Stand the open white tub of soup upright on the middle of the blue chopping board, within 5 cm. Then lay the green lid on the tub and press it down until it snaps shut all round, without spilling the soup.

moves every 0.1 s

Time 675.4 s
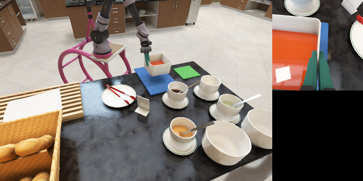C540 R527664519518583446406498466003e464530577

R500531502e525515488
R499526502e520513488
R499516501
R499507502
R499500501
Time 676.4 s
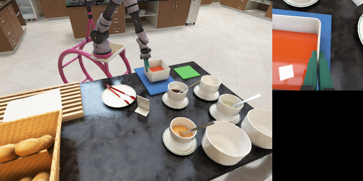C540 R526677519518583447406499466003e475537572

hold
R500495502501500497500
R500496502
hold
hold
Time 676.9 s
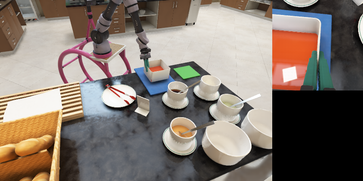C540 R526677519519583447406500466003e475537572

R501497502
R501499502
R500502501
R500503501
R500504502501500497500
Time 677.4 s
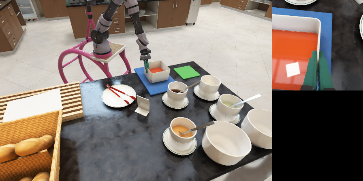C540 R527679519519583447406500466003e477538571

R500504502
R500503502
R500500502
R500498502
hold
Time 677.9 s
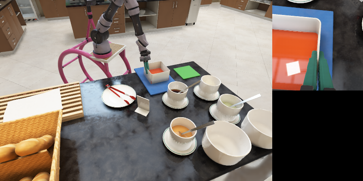C540 R526682519519583448406501466003e479540569

hold
R499497501
hold
hold
hold
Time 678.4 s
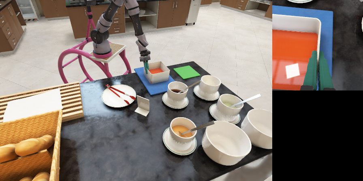C540 R526682519519583448406501466003e479540569

R500499501500500500532
hold
hold
R500499501
hold
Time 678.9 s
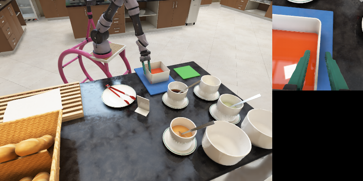C540 R526682519519583448406500466035e479540569

hold
hold
hold
hold
R498499501
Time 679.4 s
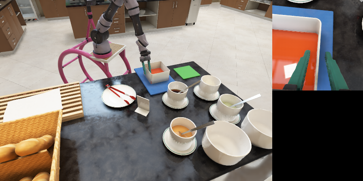C540 R526682519519583448406501466035e479540569

hold
hold
R500494502
R500488503
R498477506
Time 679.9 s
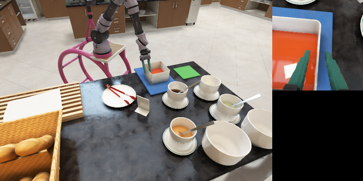C540 R526679520519583448406500466035e477538570

R498467509500500500540
R505459510499500500540
R516459510498500500540
R533473507498501500540
R547490504497501499521
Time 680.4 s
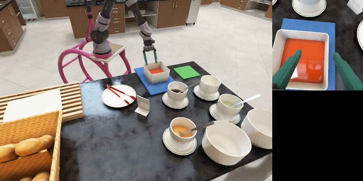C540 R536661524520582446406500467075e467531578

R553499502496500499500
R554499502496500499500
R554499501497500498500
R554499501496499498500
R554499502496499498500
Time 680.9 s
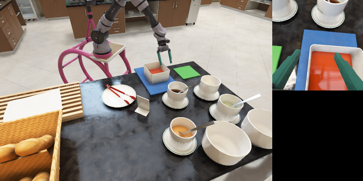C540 R566662525521577440406500466080e484542578

R554499502496500498500
R553499501496500498500
R553499501496500499500
R553499502496500499500
R553501502497499498500
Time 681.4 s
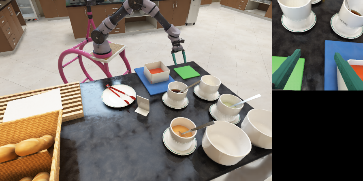C540 R596662525522573435406499467080e502557579

R551505501496499498500
R548511501496500498500
R544519502496500498500
R538525500496500498500
R531532501496499498500
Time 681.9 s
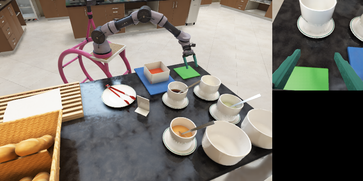C540 R620673526524568431406499467080e518582581

R525535501496499498500e519547502
R518535500496499498500
R513532500497500498500
R509523501
R505514501499500499500
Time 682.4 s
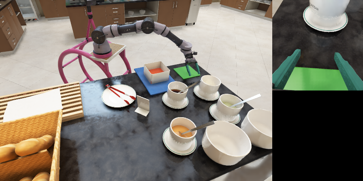C540 R628689526525564428406500467080e526603582

R502505500
hold
hold
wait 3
R499498499
hold
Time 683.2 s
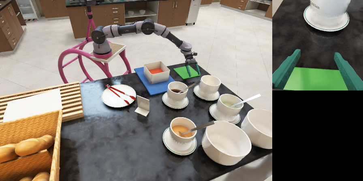C540 R629690525526564428406500467080e526606582

hold
hold
R499503501
R499508501
R499513501
R498515502499499500500
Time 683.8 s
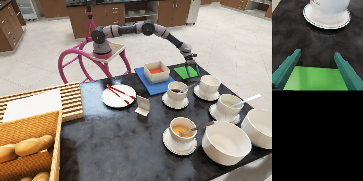C540 R629694526526564428406500467080e527608582

R497512507
R495507513500500500500
R492501520
R490499525
R490499529
